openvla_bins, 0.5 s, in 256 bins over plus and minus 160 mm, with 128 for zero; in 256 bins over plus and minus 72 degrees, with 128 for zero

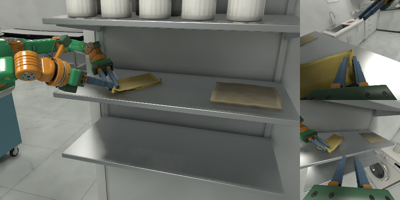R -129 -47 763, 63 13 76, 73 23 -64, 26. L -136 -51 975, 45 69 -56, -88 26 -39, 18. Camera 1451, 0 -93 -37

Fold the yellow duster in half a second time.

128 128 128 128 128 128 83 128 128 128 128 128 128 27
